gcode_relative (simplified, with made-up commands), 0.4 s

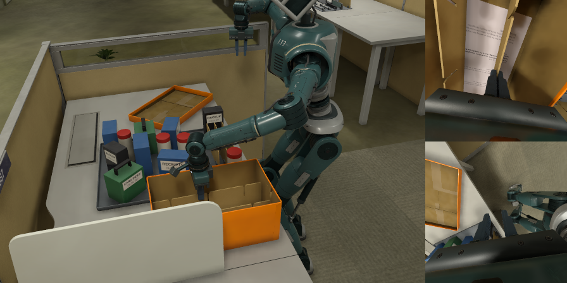R 274 -267 319, 1 0 -100, -100 0 -1, 26. L 421 520 99, 0 -2 -100, 27 -96 2, 2. Base. Camera 294 1526 949, 6 -84 -53, -100 -5 -4

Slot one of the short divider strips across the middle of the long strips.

T2 G91 G1 X0.0 Y0.0 Z0.0 A0.0 B0.0 C0.0 S18.3
